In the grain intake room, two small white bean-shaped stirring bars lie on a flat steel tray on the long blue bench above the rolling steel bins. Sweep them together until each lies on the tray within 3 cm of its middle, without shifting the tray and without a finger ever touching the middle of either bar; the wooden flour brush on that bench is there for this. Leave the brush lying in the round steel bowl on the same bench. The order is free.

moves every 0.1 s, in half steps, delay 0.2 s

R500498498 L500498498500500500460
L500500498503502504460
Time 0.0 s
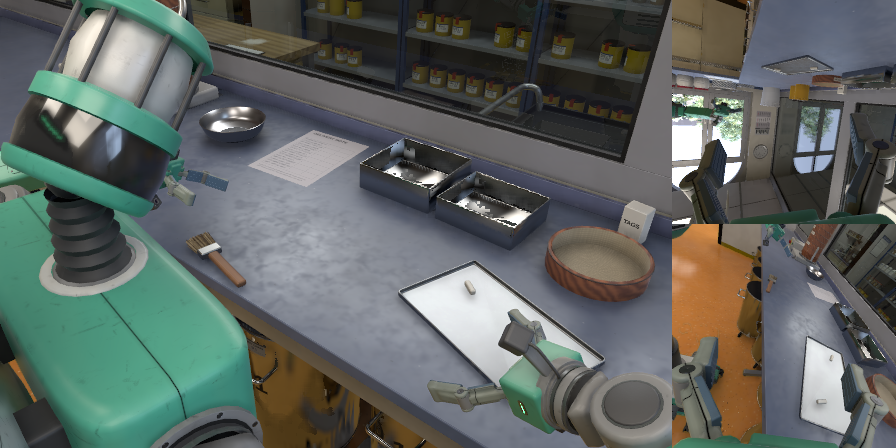C534 R541627372452537580577475558116e553603245 L443634480589529466525531592116e317629466

L500506500510506510460
L500512500516510519500
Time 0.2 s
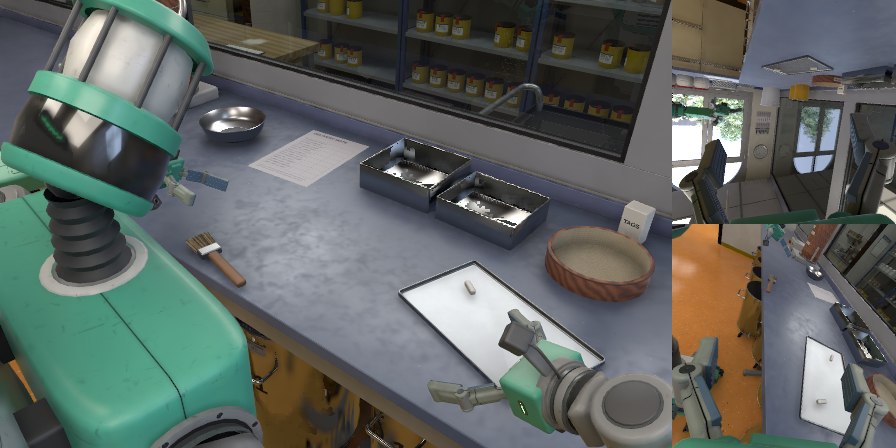C534 R541627372452537580577475558116e553603245 L443634480589529466525531592116e317629466

L498516500521512524500
L500518502524514526460
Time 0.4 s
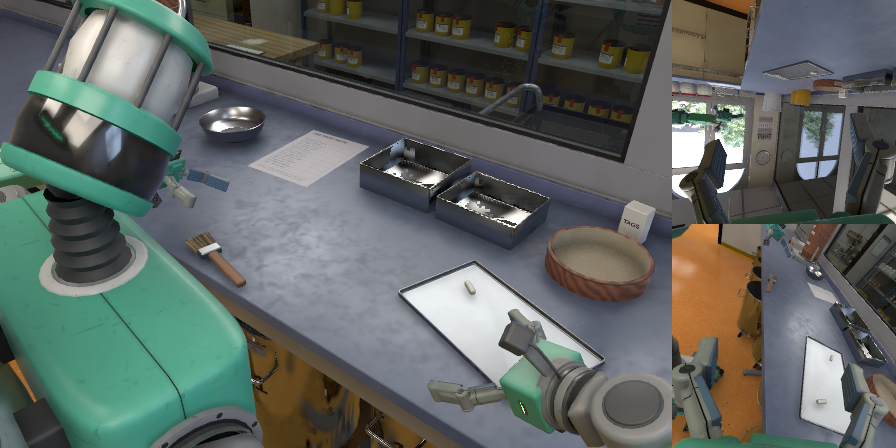C534 R541627372452537580577475558116e553603245 L443636480587535465526528592111e318628468

L500520502524514528482
L500520502522514528500
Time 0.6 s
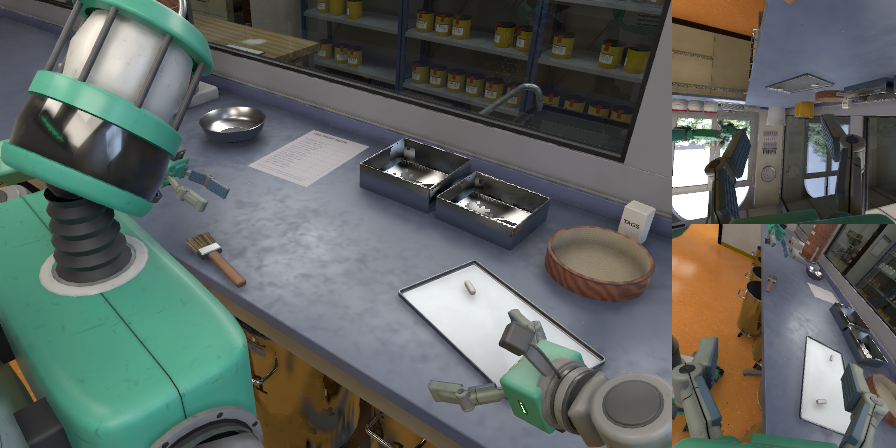C534 R541627372452537580577475558116e553603245 L443638481581546464528523593076e320625471

L498518502522514528500
R497496496 L498520502524514528500
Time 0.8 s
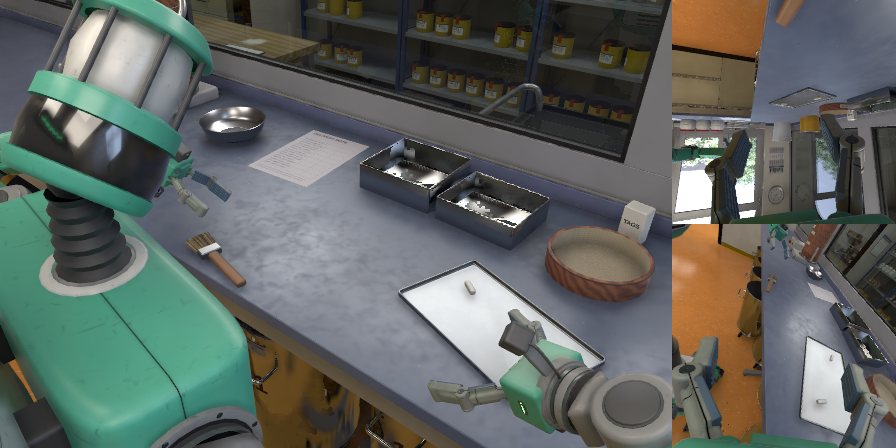C534 R541627372452537580577475558116e553603245 L444640481574557465531518593075e322622475

L498518502524514528500
L500518500524514528500
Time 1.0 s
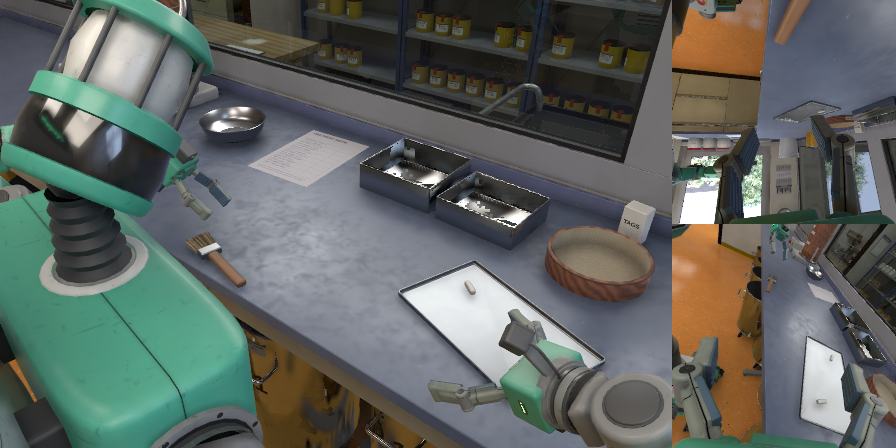C534 R541627372452537580577475558116e553603245 L443642482566567466534513593058e325619478

L500518502524514526500
R500498498 L498518502524516526500
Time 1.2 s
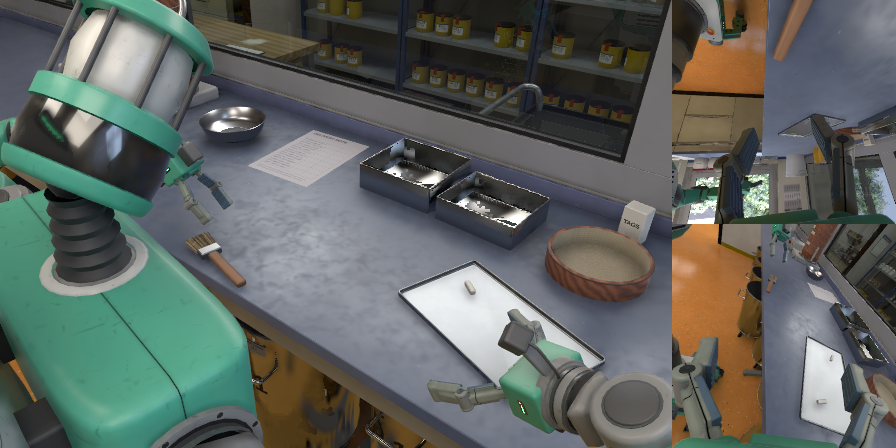C534 R541627372452537580577475558116e553603245 L443645482557576469538509592058e329616482

L498518502522516528500
L498518502524514528500
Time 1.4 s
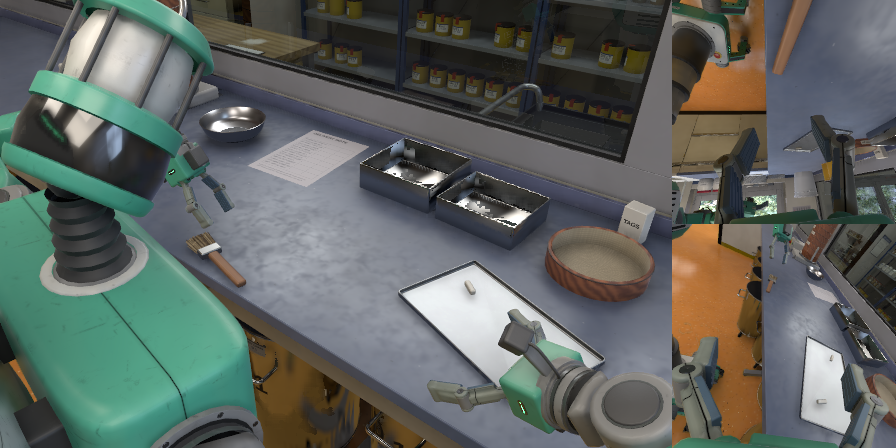C534 R541627372452537580577475558116e553603245 L444647482548583473542505590058e333613486

L498518502524514528500
L498518502524514526500
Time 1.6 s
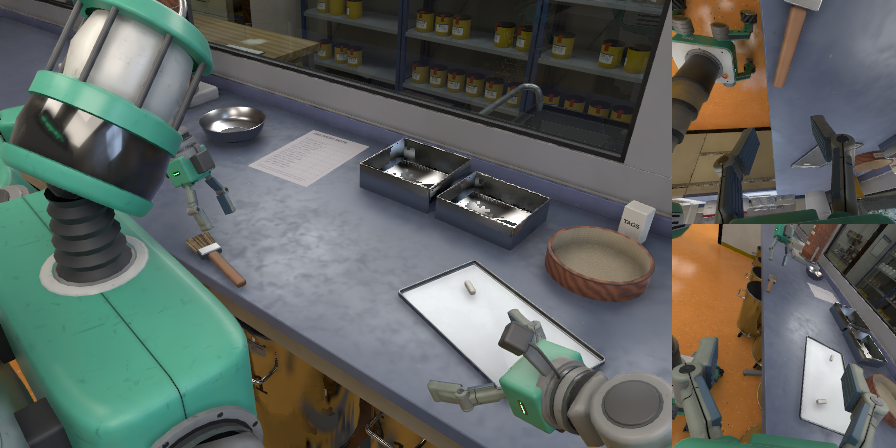C534 R541627372452537580577475558116e553603245 L444649483538590478547502588058e338610489

L499518504524514526500
L499518504524514528500
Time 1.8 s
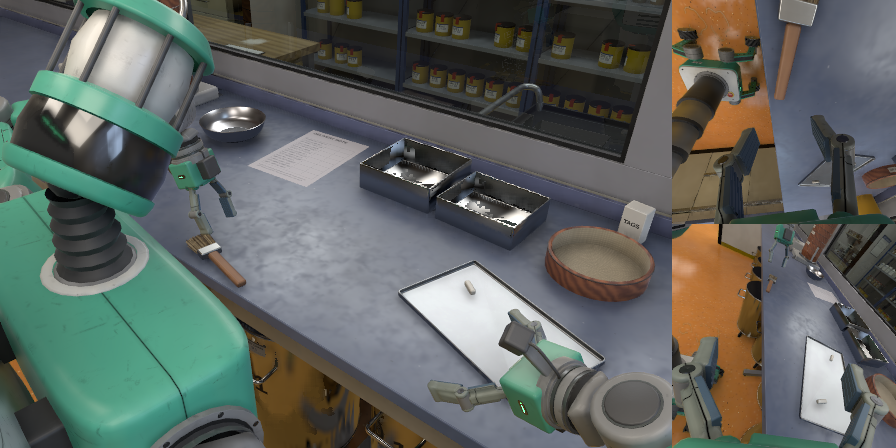C534 R541627372452537580577475558116e553603245 L444652484528595485552499586058e343607492

L498516502522514528500
L498516502522514526500
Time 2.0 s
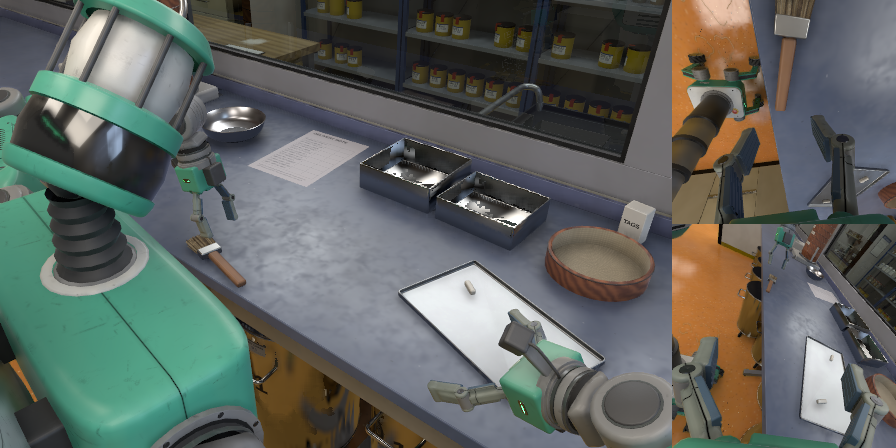C534 R541627372452537580577475558116e553603245 L444654484518598492556496583058e348604495

L499518504524514526500
L499518504524514528500
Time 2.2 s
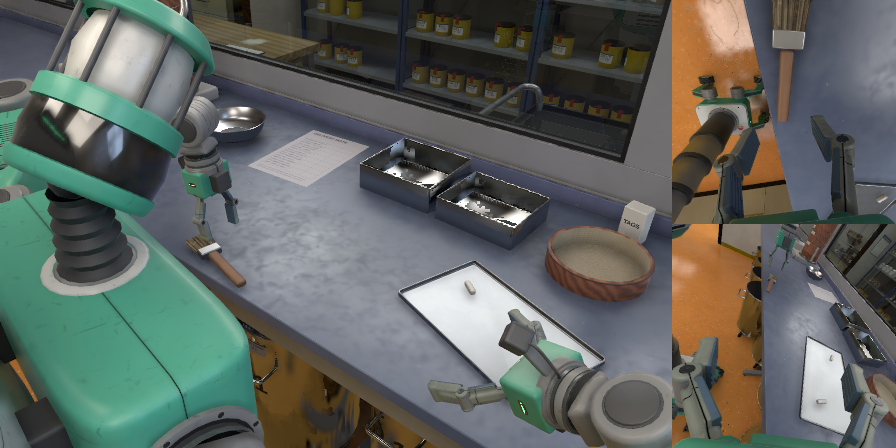C534 R541627372452537580577475558116e553603245 L444656485508600499561496579058e354601498

L499516504524514528500
L499516504524514526500
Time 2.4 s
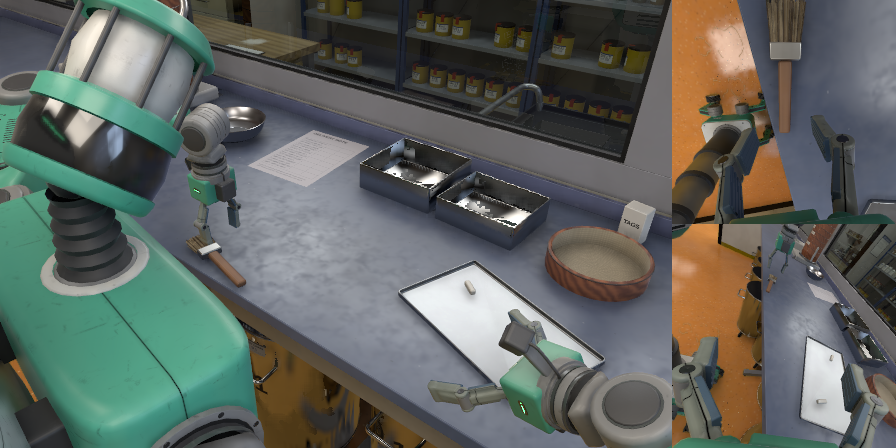C534 R541627372452537580577475558116e553603245 L444658485498600508565495575058e361598500

L498516502524514526500
L499516504524514526500e574492511
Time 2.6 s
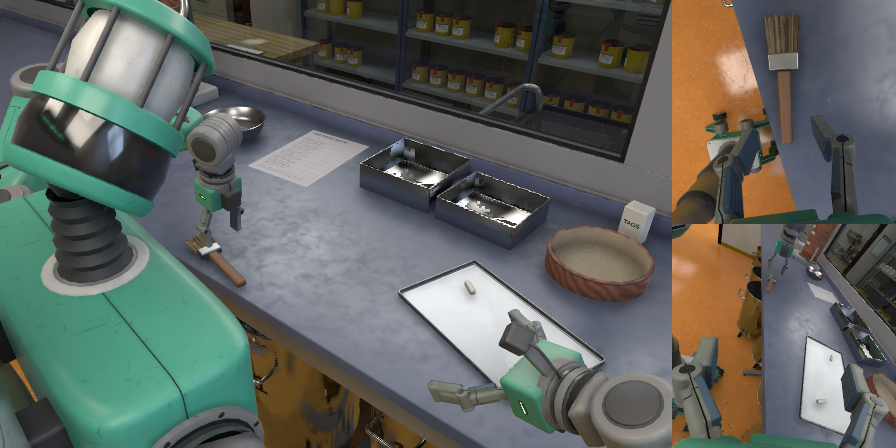C534 R541627372452537580577475558116e553603245 L444660486489598517570496571058e368596502

L499516504522514528500
L499512504519512523500
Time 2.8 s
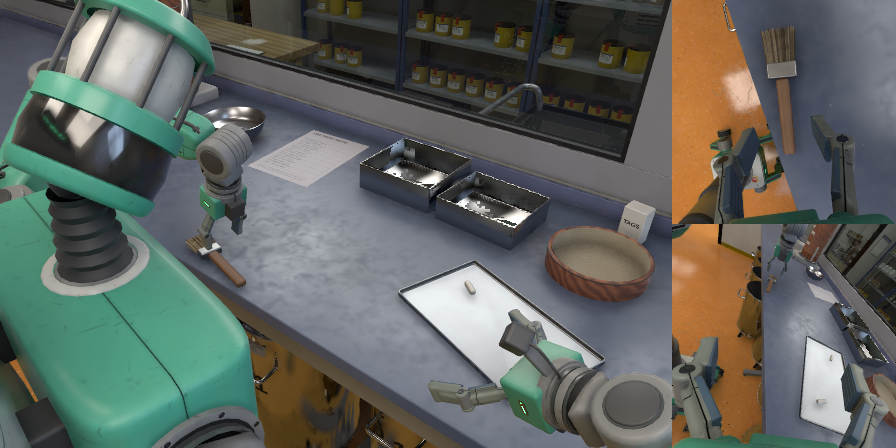C534 R541627372452537580577475558116e553604245 L444662486481595526574496567058e375593503

L498508502516510517500
L496504501510506510500
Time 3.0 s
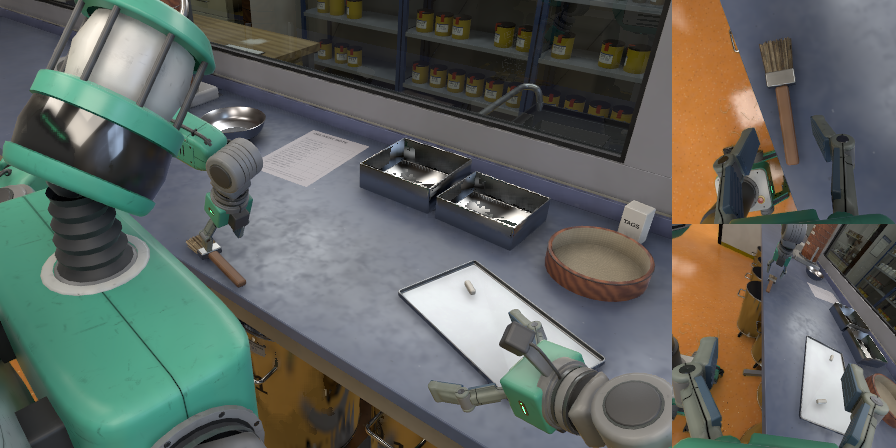C534 R541627372452537580577475558116e552603245 L444664487473590535577499563058e383593504

hold
hold
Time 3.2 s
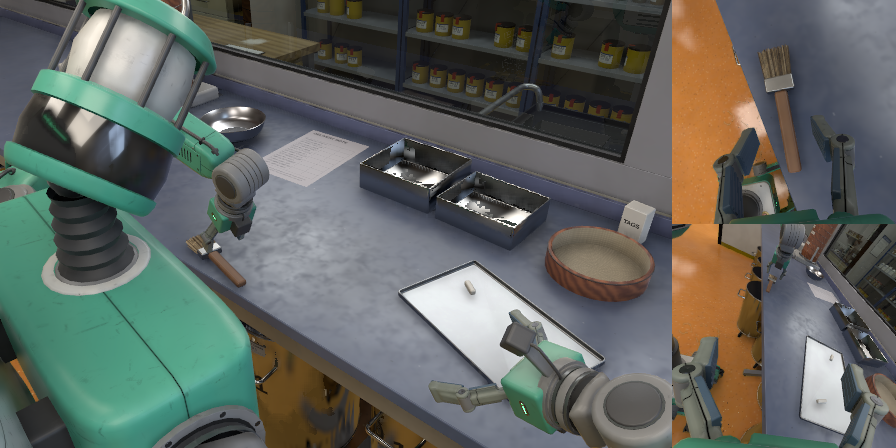C534 R542627371452537580577475558116e552603245 L444665487469586540579500561058e389592504

hold
hold
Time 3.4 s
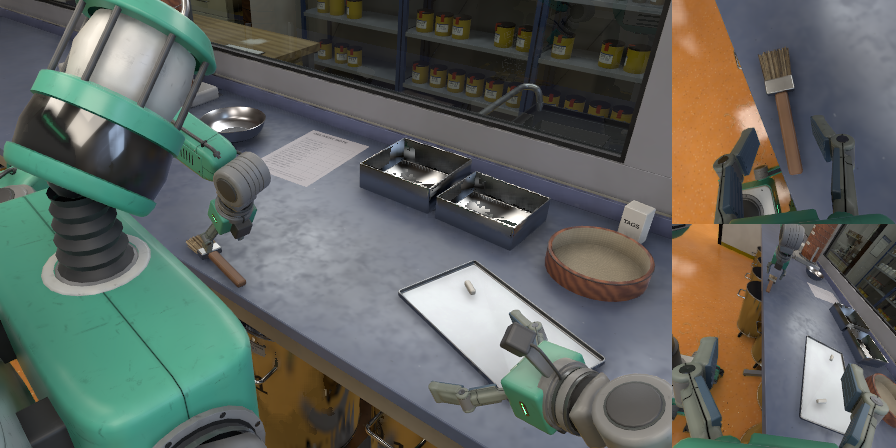C534 R541627371452537580577475558116e552603245 L444665487469586541580500561058e390592504

hold
L496498499
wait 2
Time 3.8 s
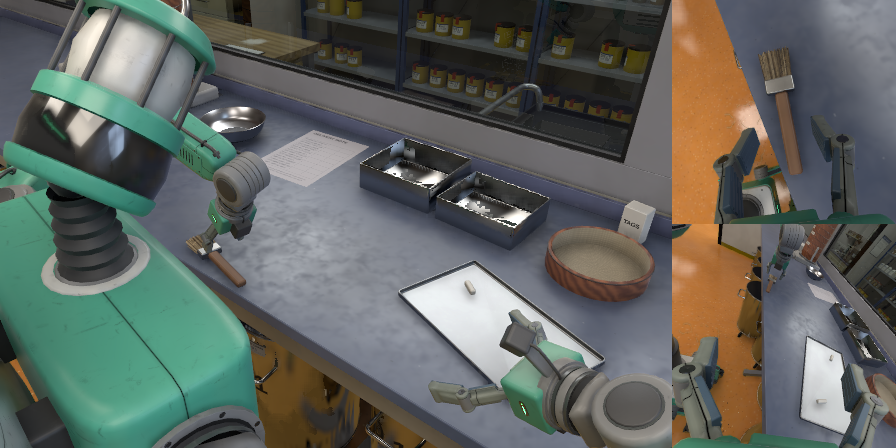C534 R541627371452537580577475558116e552603245 L444665487469586541580500561058e390592504

L496500501
L491522508
L487546515
